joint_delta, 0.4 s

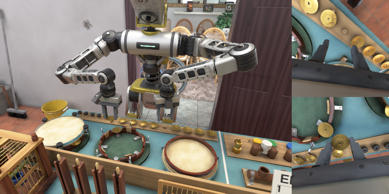R joints 53 40 -69 124 -115 101 -104, 334 -128 888, 0 0 -100, -1 -100 0, 43. L joints 98 39 -120 135 -104 68 123, 276 130 887, 0 -1 -100, -42 91 -1, 54. Torso joints 432. Base. Camera 998 214 1398, -85 -21 -48, -25 97 0

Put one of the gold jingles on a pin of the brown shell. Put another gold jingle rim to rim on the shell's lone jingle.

R533433463422495481673490 L437637460538391507577500 B500500500
